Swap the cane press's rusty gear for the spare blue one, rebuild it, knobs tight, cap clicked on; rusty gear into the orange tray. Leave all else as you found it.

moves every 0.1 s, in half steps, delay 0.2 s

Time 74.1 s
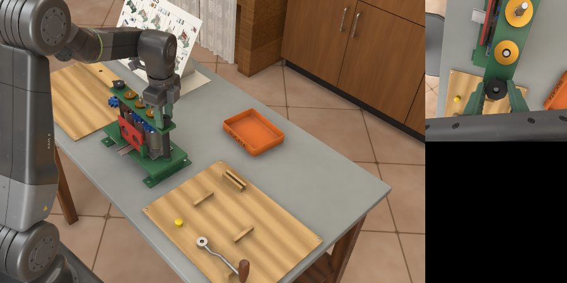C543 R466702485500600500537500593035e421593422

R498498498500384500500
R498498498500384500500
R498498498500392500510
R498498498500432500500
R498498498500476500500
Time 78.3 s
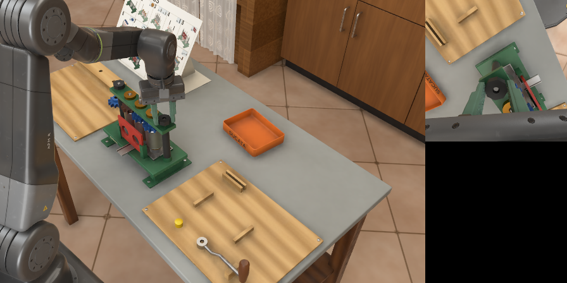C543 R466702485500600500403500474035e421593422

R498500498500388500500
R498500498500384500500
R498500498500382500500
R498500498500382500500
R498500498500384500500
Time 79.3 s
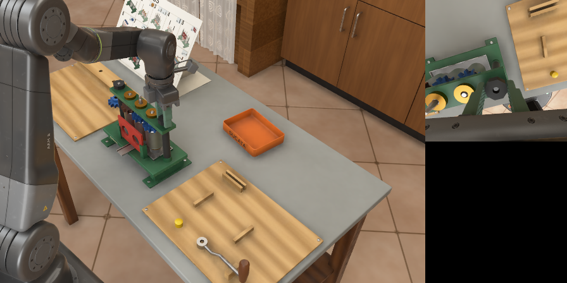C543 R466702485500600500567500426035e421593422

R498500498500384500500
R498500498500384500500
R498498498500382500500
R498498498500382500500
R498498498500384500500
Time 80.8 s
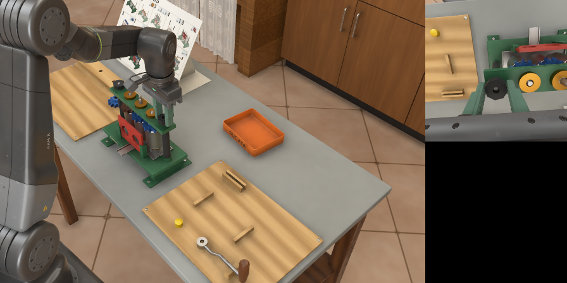C543 R466701485500600500422500563035e420592421

R500498498500500500500
hold
R500496498
R498480498
R499460494502504500500
R499446473500526500500
R501446447500554500500
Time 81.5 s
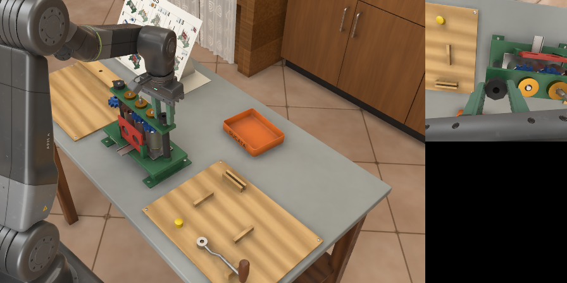C543 R466699485500600500420500560035e420592421

R501464427500580500500
R501490415500600500500
R503520415498608500500
R502540421498608500500
R500558431500608500500
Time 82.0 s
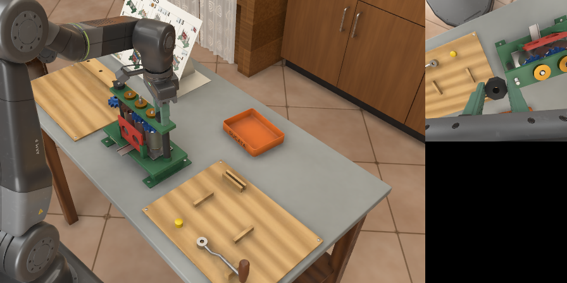C543 R466689470500600500467500594035e416586406

R500568441500608500500
R500576453498608500500
R500582464498610500500
R501586472500610500500
R500586476500608500500
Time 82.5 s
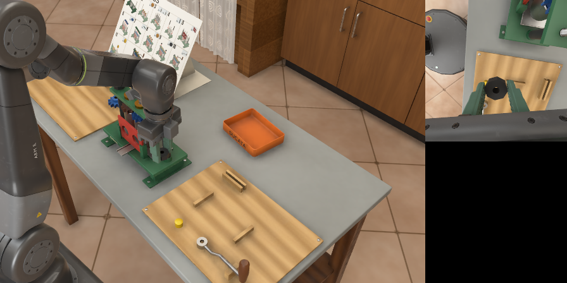C543 R467706452500600500565500576035e417586404

R499586482500608500500
R498588487500608498500
R499588492500598498500
R499584494500582500500
R499566496500552500500
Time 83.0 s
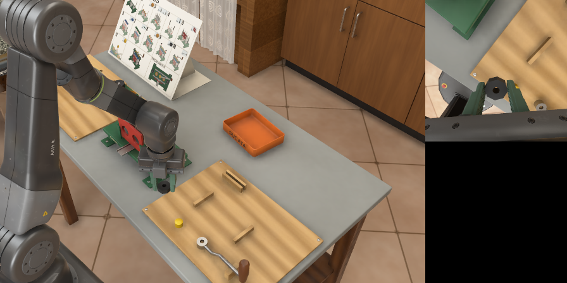C543 R467733447500600500596500473035e431595422

R500546498500522500500
R500528500
R498514500502500500515
R498504498
hold
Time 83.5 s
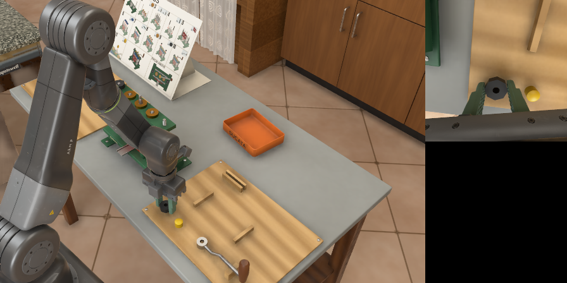C543 R467747446500600499582500443035e437602431

hold
hold
hold
hold
hold
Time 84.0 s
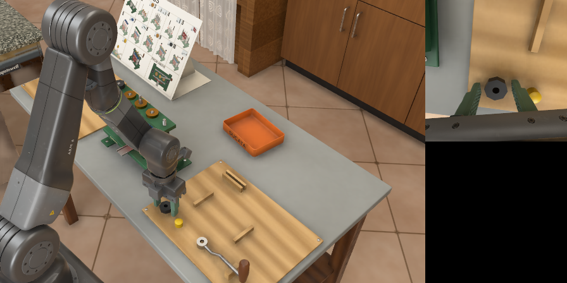C543 R467748446499600500582501443050e438603431

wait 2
R498500500
hold
R500498500
R500498500
hold
R498496498
R498480498
R498460500500502500500
R491436506500512498500
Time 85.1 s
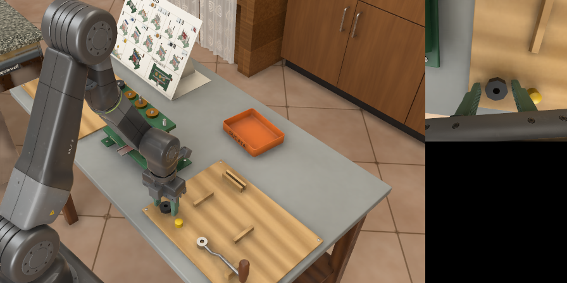C543 R467747446499600500582501443050e437601430

R483418515500526500500
R468408531500552500500
R455406549500574500500
R444412565500582500500
R442422575500584502500
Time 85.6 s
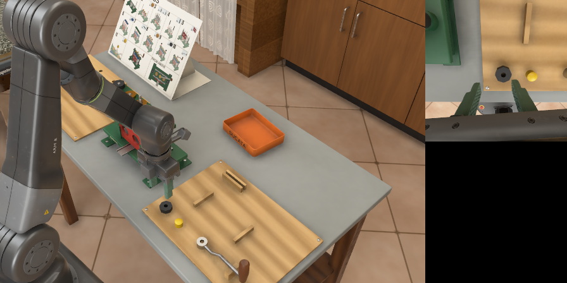C543 R463729450500600500567500426050e425592418

R442432583500584502500
R443440589500586500500
R445446594500586500500
R448452598502586500500
R453458603502586500500
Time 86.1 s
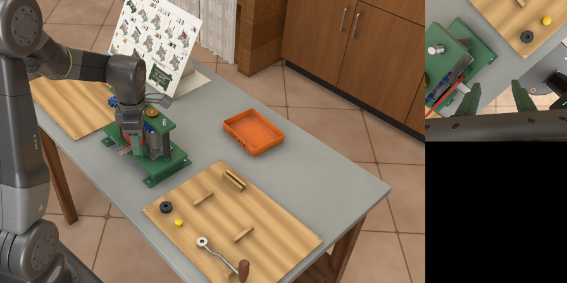C543 R447708472501600500494500400050e412588412

R457460606502584502500
R460466609502584502500
R466474612502584500500
R472484613500580500500
R477492608500572500500
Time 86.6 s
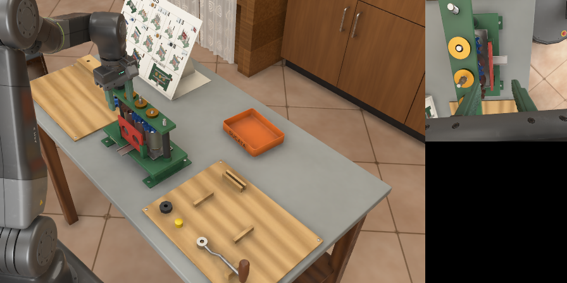C543 R434696501500600500423500436050e408592425

R485510583502546500500
R493526552502522500500
R498532522
R501532504
R501524496
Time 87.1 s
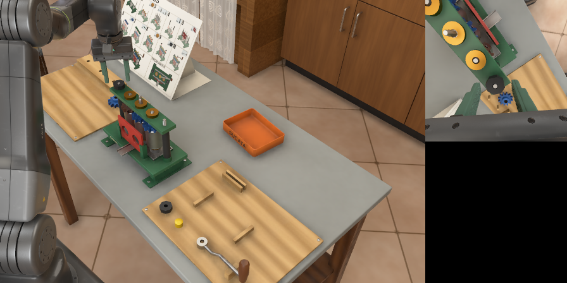C543 R429697526500600499401500484050e406604444

R501514496502500500460
R501506496502500500460
R500500498500500500460
hold
hold
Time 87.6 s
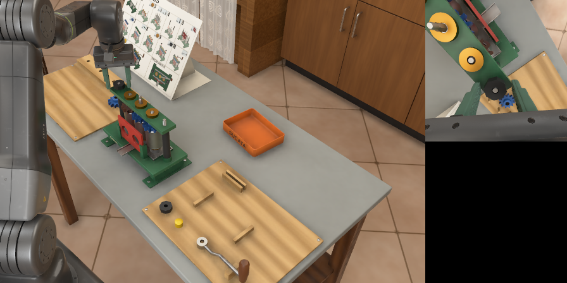C543 R429703527500600500401500485050e407605446

R501498496
R499498496500500500463
R499498496
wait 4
R499498496500450500500
R499498496500400500500
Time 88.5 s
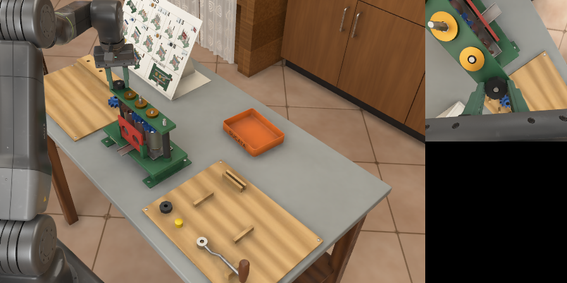C543 R429703528500600500401500485035e407606446

R499498496500384500500
R499498496500384500500
R499498496500384500500
R500498498500382500500
R500498498500382500500
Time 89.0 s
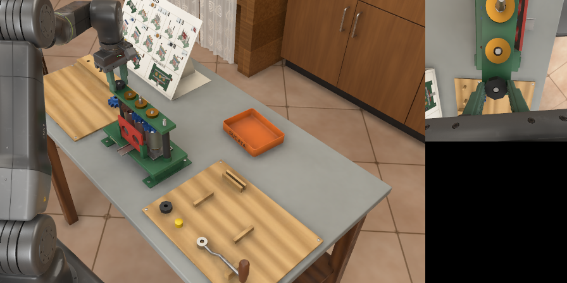C543 R429703527500600500443500418035e407606446

R500498498500384500500
R500498498500384500500
R500498498500382500500
R500498500500382500500
R500498500500384500500
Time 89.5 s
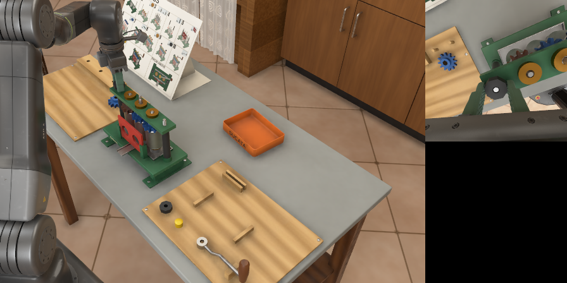C543 R429703527500600500559500419035e407605446

R500498500500384500500
R500498500500384500500
R498498502500382500500
R498498502500382500500
R498498502500384500500
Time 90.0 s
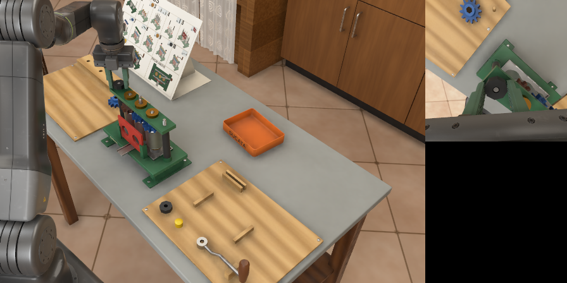C543 R429703527500600500598500518035e407605446

R498498502500384500500
R498498500500382500500
R496498499500382502500
R496498499500384502500
R496498499500384500500
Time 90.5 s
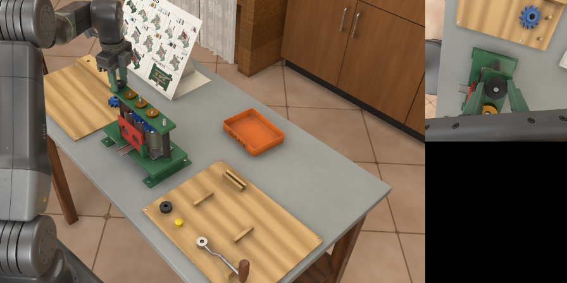C543 R429703527500600500537500593035e407605446

R496498499500382500500
R496498499500382500500
R496498497500384500500
R496498497500392500510
R496498497500432500509
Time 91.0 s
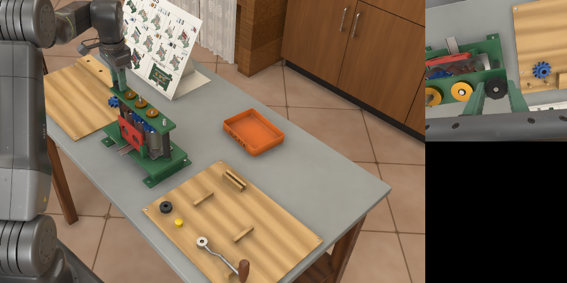C543 R429703527500600500424500565035e407605446

hold
hold
hold
R500498498500500500500
R502498498500508500500
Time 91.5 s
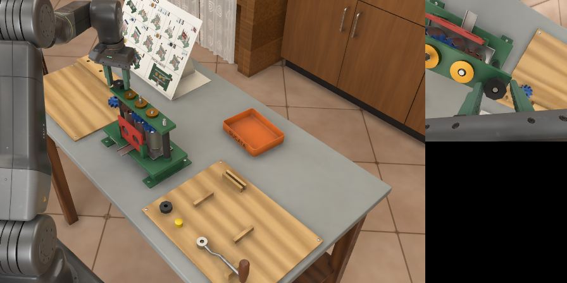C543 R428703527500600500405500530044e406605446

R503498496500550500500
R501498496500594500500
R500498498500614500500
R500498498500616500500
R501498496500616500500
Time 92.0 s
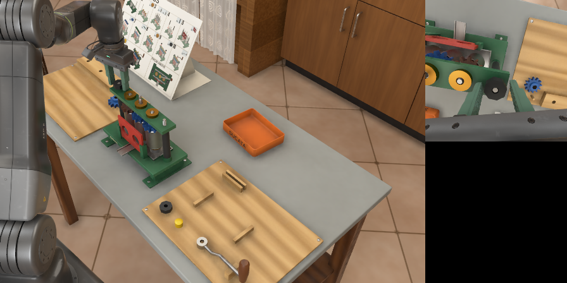C543 R429703527500600500429500571044e407606446

R499498496500616500500
R498498498500618500500
R500498498500618500500
R500498498500616500500
R501498496500616500500
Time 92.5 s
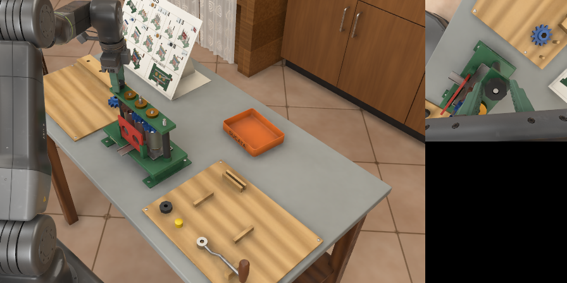C543 R429703528500600500534500594044e407606446

R501498496500616500500
R500498498500616500500
R500498498500616500500
R498498498500618500500
R499498496500618500500
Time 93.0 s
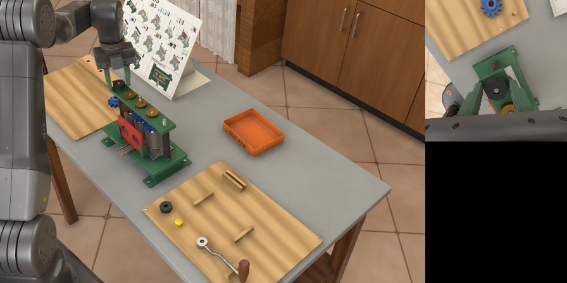C543 R429703528500600500597500522044e407606446

R501498496500616500500
R500498498500616500500
R500498498500616500500
R500498498500616500500
R501498496500618500500
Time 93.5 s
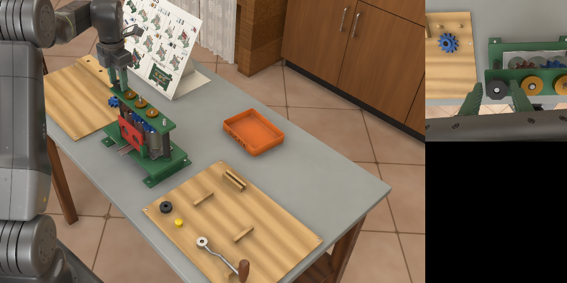C543 R429703528500600500562500422044e407606446

R501498496500618498500
R500498498500608498460
R498498498502566500460
R501498496502522500460
R501498496500504500464
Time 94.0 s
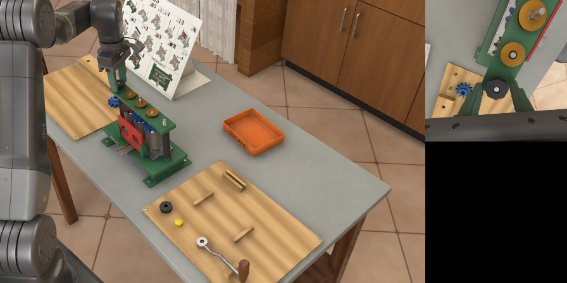C543 R429703528500600499459500409044e407606446

hold
hold
hold
R500498498500450500500
R500498498500400500500
R500498498500384500500
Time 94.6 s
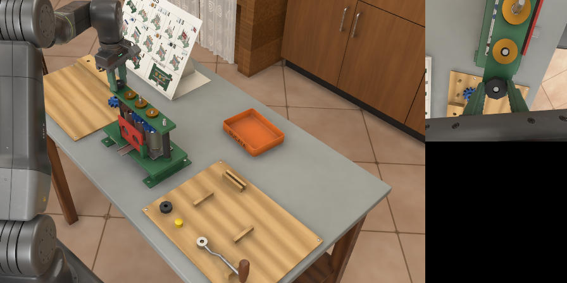C543 R428703527500600500449500414034e407606446

R502498498500382500500
R502498500500382500500
R502498500500382500500
R502498500500382500500
R500498502500382500500
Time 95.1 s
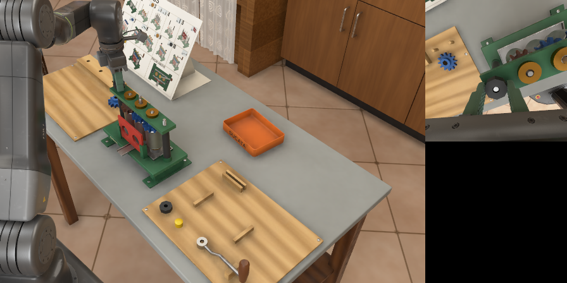C543 R428703527500600500549500413034e407605446

R500498502500382500500
R500498502500382500500
R500498502500380500500
R500498502500380500500
R498498502500382500500
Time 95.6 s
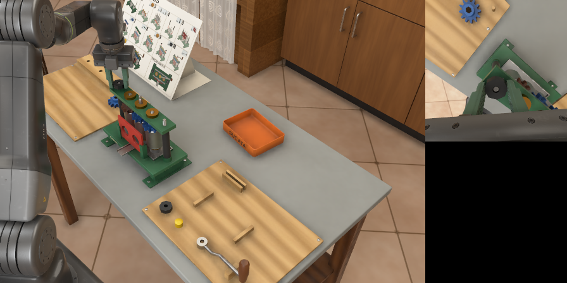C543 R429703527500600500600500506034e407605446

R498498502500382500500
R496498501500382500500
R496498501500382500500
R496498501500382500500
R496498499500382500500
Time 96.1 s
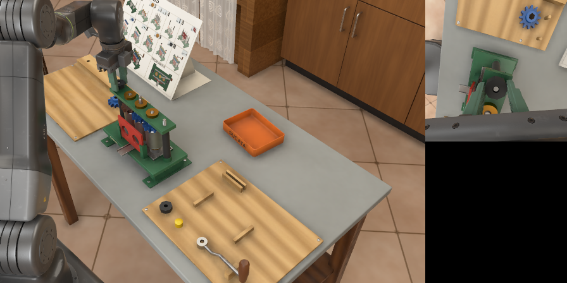C543 R429703527500600500537500593034e407605446

R496498499500382500500
R496498499500382500500
R496498497500382500500
R496498497500390500510
R496498497500432500500
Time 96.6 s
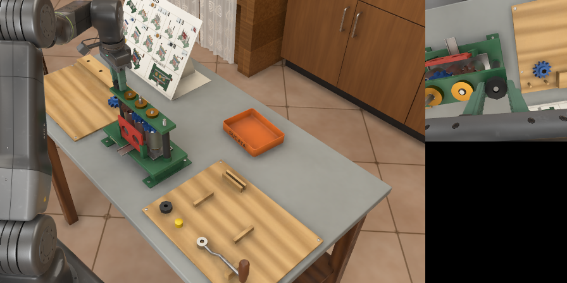C543 R429703528500600500433500574034e407605446

R496498497500476500500
hold
R499498496500508500500
R501498496500550500500
R500498498500592500500
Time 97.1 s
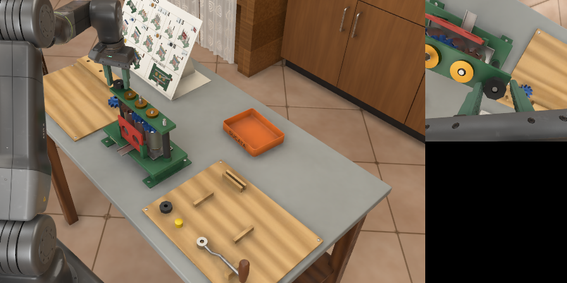C543 R428703528500600500405500531044e406605446

R500498498500612500500
R500498498500616500500
R501498496500616500500
R501498496500618500500
R500498498500618500500
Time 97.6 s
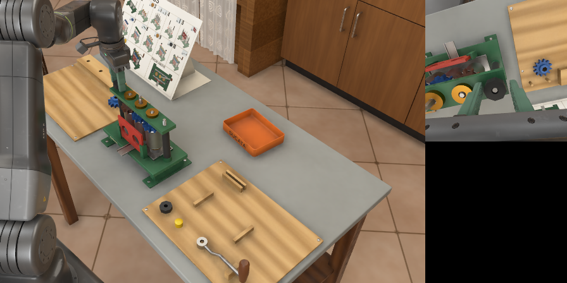C543 R429703528500600500457500590044e407606446

R500498498500616500500
R501498496500616500500
R501498496500616500500
R498498498500616500500
R498498498500618500500
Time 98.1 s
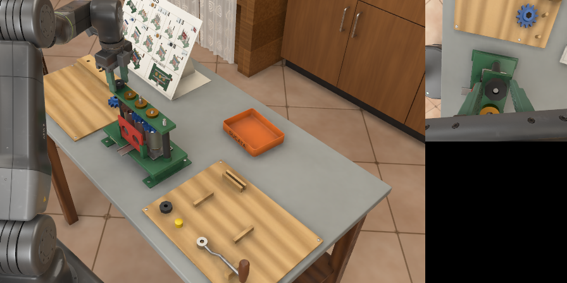C543 R429703527500600500562500578044e407605446

R500498498500618500500
R500498498500616500500
R501498496500616500500
R501498496500616500500
R500498498500616500500
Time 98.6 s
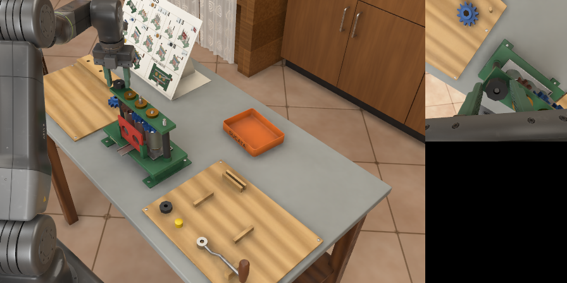C543 R429703528500600500594500467044e407606446

R500498498500618500500
R498498498500618500500
R499498496500616500500
R501498496500616500500
R500498498500608498460
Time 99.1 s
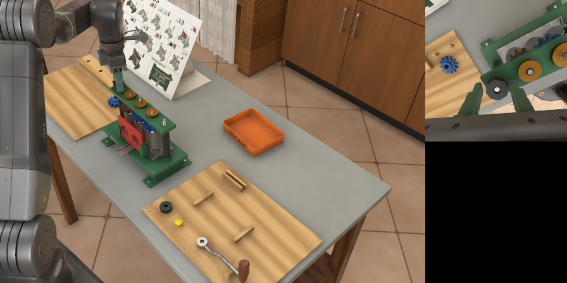C543 R429703528500600500511500401044e407606446

R500498498502566498460
R500498498502522500460
hold
R500498498500500500464
R500498498
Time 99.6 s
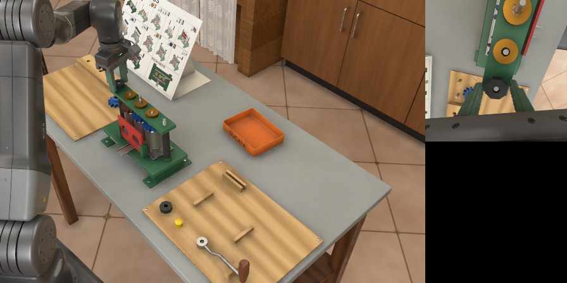C543 R429703527500600500450500413036e407605446

R500498498500492500500
R500498498500450500500
R500498498500406500500
R500498498500386500500
R500498498500382500500
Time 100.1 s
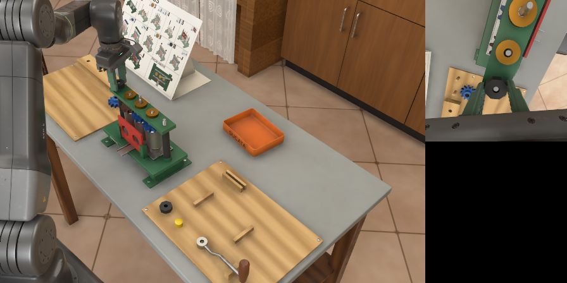C543 R429703527500600500474500403035e407605446

R500498500500382500500
R500498500500382500500
R500498500500382500500
R500498500500384500500
R500498502500384500500
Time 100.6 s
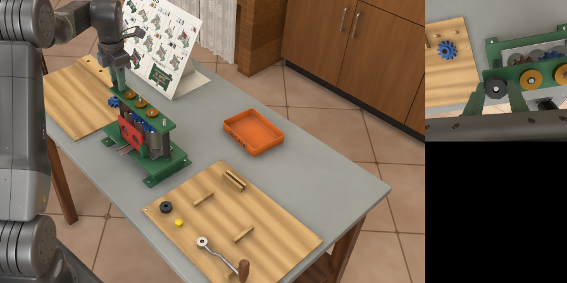C543 R429702527500600500575500434035e407605446

R500498502500382500500
R500498502502382500500
R498498502502382500500
R498498502502382500500
R498498502502382500500
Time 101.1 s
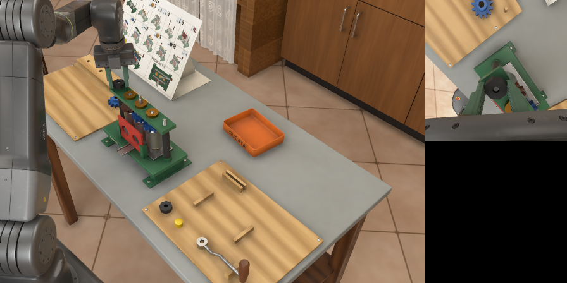C543 R429702527500600499596500528035e407605446

R498498502502382500500
R496498501500382500500
R496498499500382500500
R496498499500382502500
R496498499500382502500
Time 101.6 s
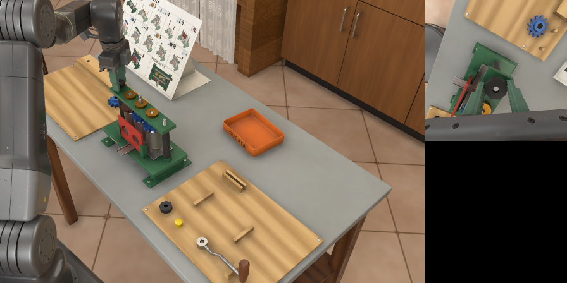C543 R429702527501600500516500599035e407605446

R496498499500382502500
R496498497500382502500
R496498497500390500510
R496498497500432500509
R496498497500476502500
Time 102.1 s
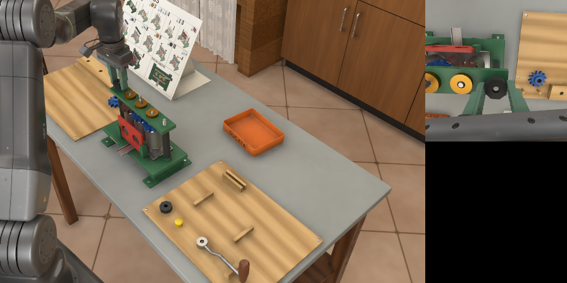C543 R429702527500600500418500557035e407605446

hold
hold
R501498496500500500500
hold
hold
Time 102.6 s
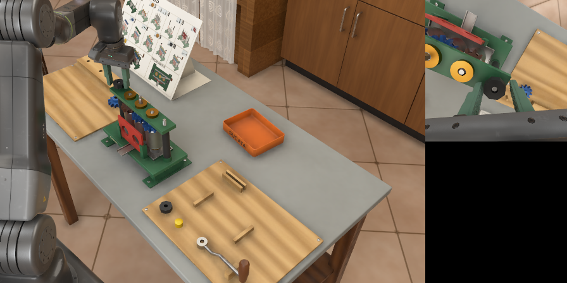C543 R428702528500600500405500530044e406605446

hold
hold
hold
R501498496
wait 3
R501498496500550500500
R501498496500600500500
